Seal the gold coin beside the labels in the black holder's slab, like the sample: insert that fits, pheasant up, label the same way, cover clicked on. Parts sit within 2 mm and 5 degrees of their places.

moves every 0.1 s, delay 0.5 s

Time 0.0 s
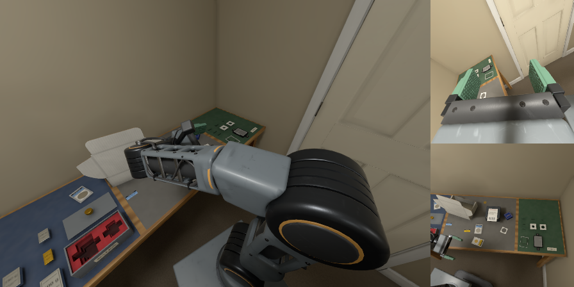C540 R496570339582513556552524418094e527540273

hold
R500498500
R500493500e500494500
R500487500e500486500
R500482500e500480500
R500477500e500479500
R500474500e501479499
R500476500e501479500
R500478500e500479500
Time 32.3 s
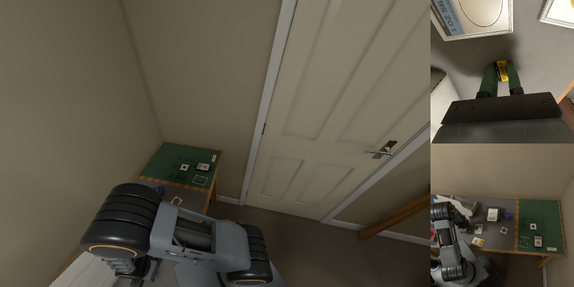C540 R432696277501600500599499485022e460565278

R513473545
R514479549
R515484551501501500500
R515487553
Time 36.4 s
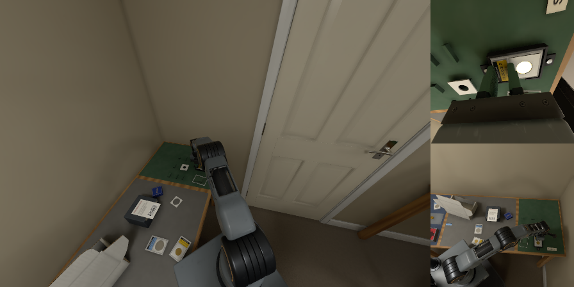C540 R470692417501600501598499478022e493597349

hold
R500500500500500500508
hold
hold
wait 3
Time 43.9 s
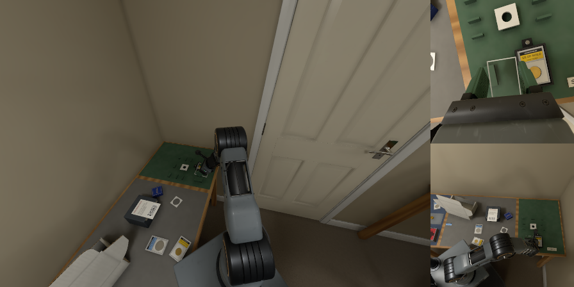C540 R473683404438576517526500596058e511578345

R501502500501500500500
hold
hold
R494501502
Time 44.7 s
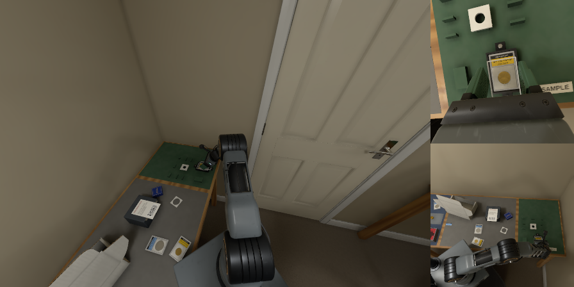C540 R476687415437576514522500598058e513587349

R499503501
R500502500
hold
hold
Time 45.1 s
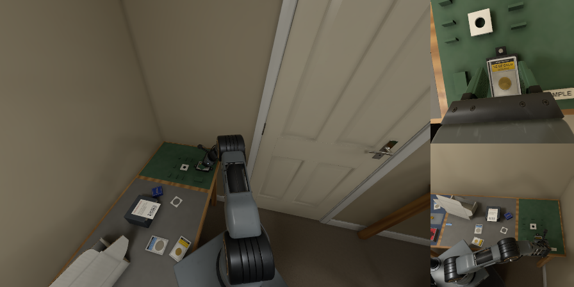C540 R472688416437577513522501598058e511589350

hold
hold
R500500500499500500500
hold
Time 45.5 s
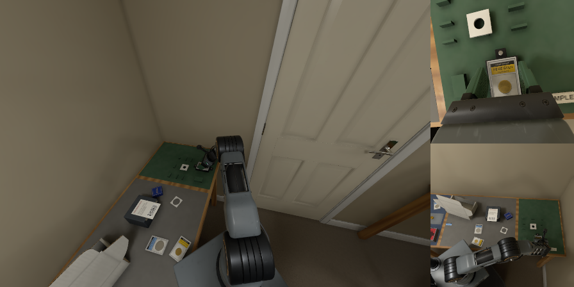C540 R472689416437577513522501598058e510590350

hold
hold
R500500500500500499500
R500500500500500498500
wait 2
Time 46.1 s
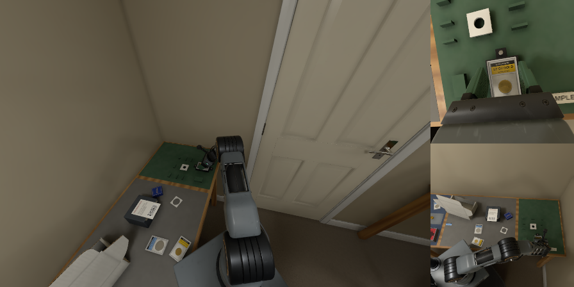C540 R472689416437577513522502598058e510590350

R500501500
R500502500500500500506
hold
hold
hold
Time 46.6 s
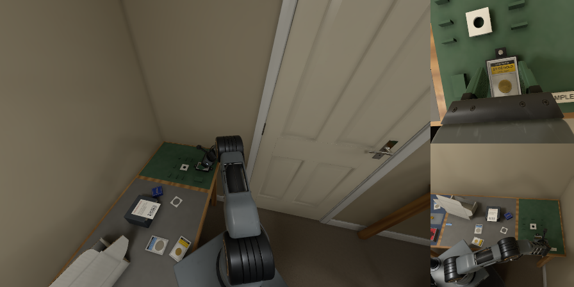C540 R472689416439578513522501598058e510590350

hold
hold
hold
hold
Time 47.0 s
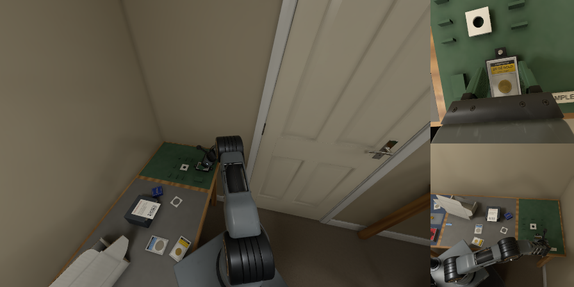C540 R472689416439578513522501598061e510590350

R500497500501500501500
R501495500502500502475
R501495500
hold
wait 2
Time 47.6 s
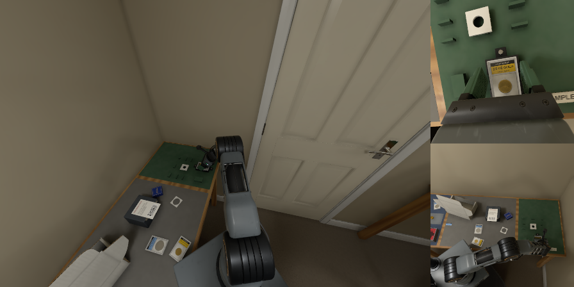C540 R472689416438577513522501598064e510590350

hold
R500501500
R500502500
R500503500
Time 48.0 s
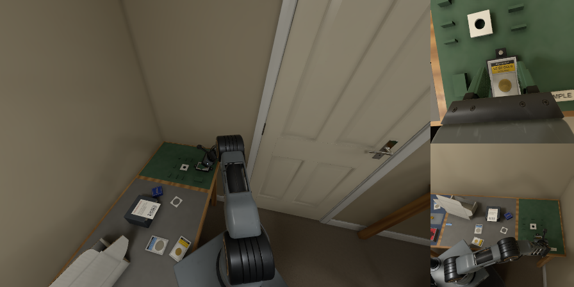C540 R472688416437577514522500598043e511589350

R500503500
R500504500
hold
hold
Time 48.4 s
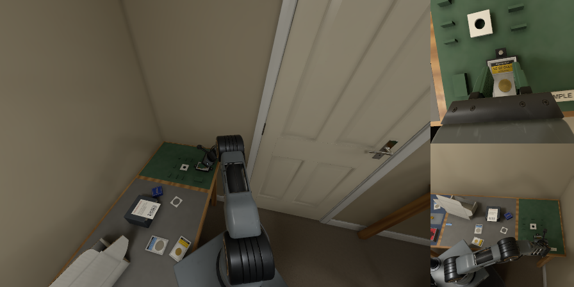C540 R472688416437577514522500598038e511589350

R500507500
R500510500
R500513500
R500516500
hold
R500515500
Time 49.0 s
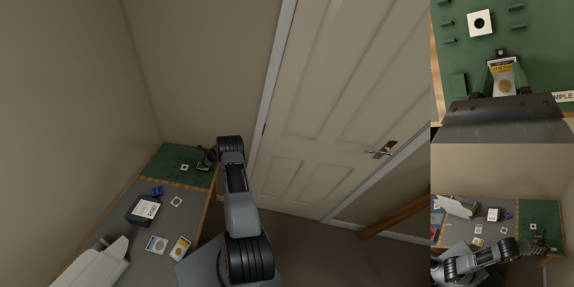C540 R472689416437576514522500598038e511590350

R500510500
R500505499
R500503499
hold
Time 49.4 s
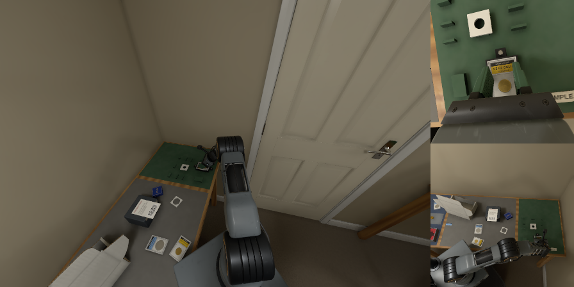C540 R472689417436576514522500598038e511590352

hold
R500508500
R500512500
R500516500
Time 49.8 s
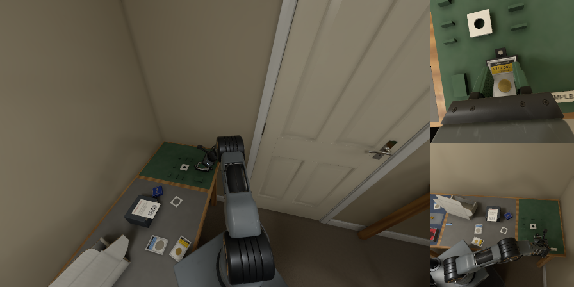C540 R472688416437576514522501598038e511589350

R500519500
hold
R500518500
R500511500
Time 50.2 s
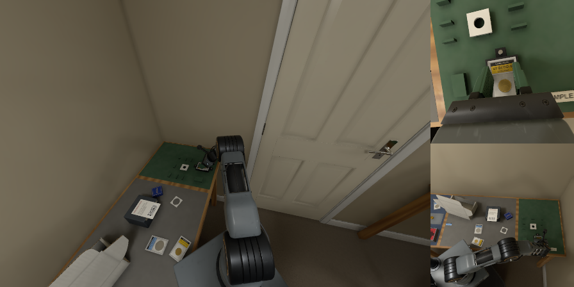C540 R472689417437576514522500598038e511590351

R500503500
R499502500
R499502500
R500502500
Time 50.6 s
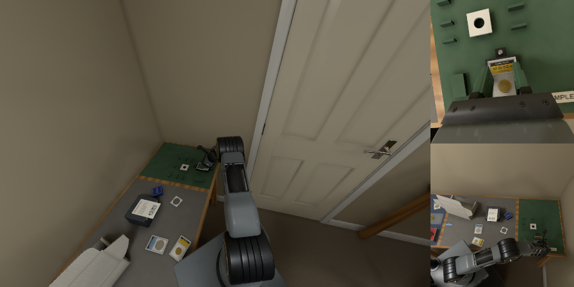C540 R472689417436576514522500598038e511591352

hold
R500501500
R500495500
R501487499500500500540
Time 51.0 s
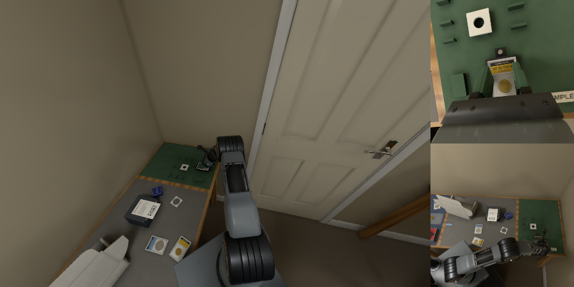C540 R472689416437576514522500598038e511590350

R507476498500500500540
R513469497500500500540
R514468497500500500540
R510472497500500500540
R506482499500500499536
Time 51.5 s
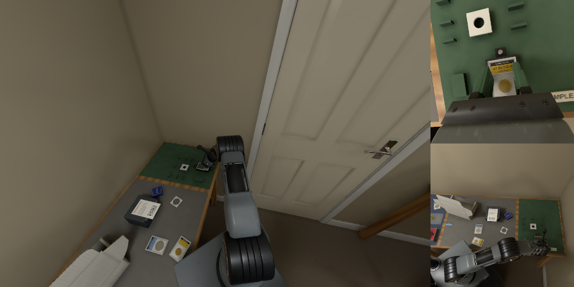C540 R472687416437576514522500598038e511587349

R503491499
R501496500500499500500
R500499500
hold
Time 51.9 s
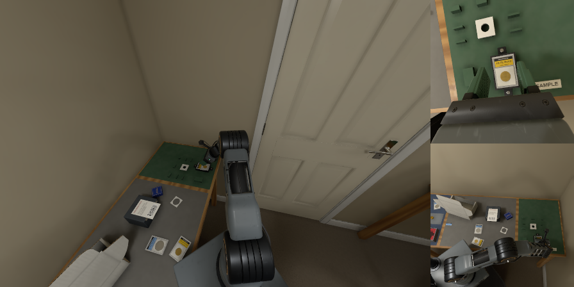C540 R477675415437576514522500597062e514578345

hold
hold
hold
hold
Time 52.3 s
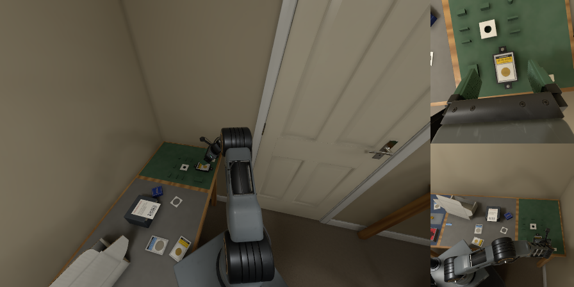C540 R478670415437577514522500598094e514576344

hold
hold
hold
hold
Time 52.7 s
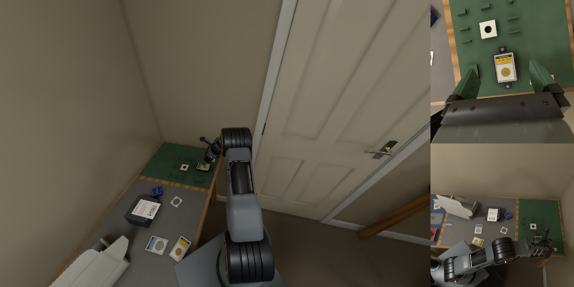C540 R478671415437577514522500598094e514576344

hold
hold
hold
hold
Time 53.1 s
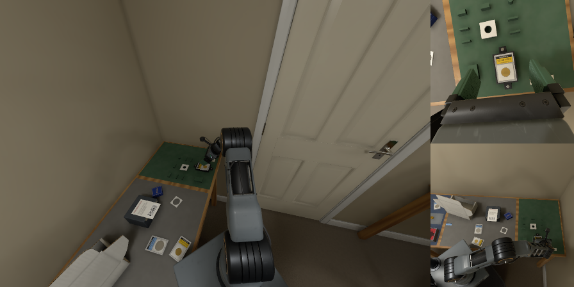C540 R478671415437577514522500598094e514576344

done
